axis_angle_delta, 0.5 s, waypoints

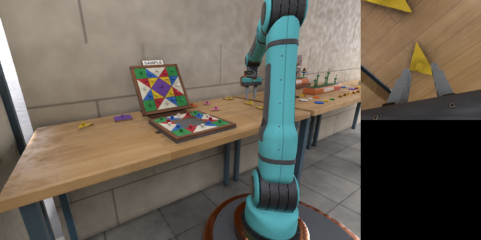R 464 -495 54, 0 1 -100, 58 82 1, 36. Camera -183 603 286, 75 -60 -29, -63 -77 -4

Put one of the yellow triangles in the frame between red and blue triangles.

position: 0.0 -0.5 -3.0; rotation: -0.46 0.05 -0.89 0.7
